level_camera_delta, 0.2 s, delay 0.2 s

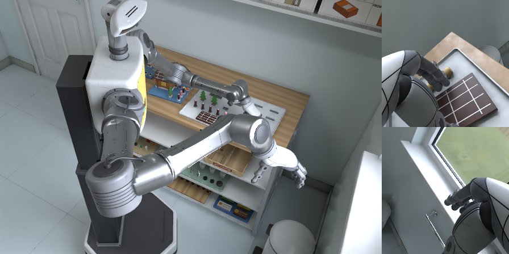R 274 770 604, 0 100 0, 100 0 3, 104, tips 9 -10 133, 25 112 135, 7 113 135, -11 113 131. L 363 1235 1301, 1 100 -1, -80 1 60, 65, tips 12 -11 134, 25 -91 135, 6 -92 135, -11 -44 72. Base. Camera 1265, 3 69 72, 100 -4 0

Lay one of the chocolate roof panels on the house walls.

R500500500500500500500t500500500 L501509500500500500499t500500500i500500500m500500500r500500500 B500500500
